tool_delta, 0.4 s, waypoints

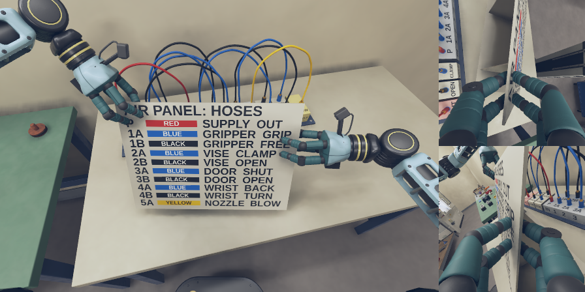R 158 423 301, -97 19 16, 24 47 85, 0, tips 19 -5 129, 19 6 130, -19 7 130, -19 -5 130. L -197 359 341, 49 83 -27, 8 -35 -93, 0, tips 19 6 130, 19 -6 130, -19 -6 130, -19 5 128. Base. Head 0 54. Camera 647, 0 81 58, 100 0 0

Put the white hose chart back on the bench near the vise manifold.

R489469592500500500500t500529479i500457456m500457456r500540464 L408503468500500500500t500470479i500543455m500541461r500464469 B500500500
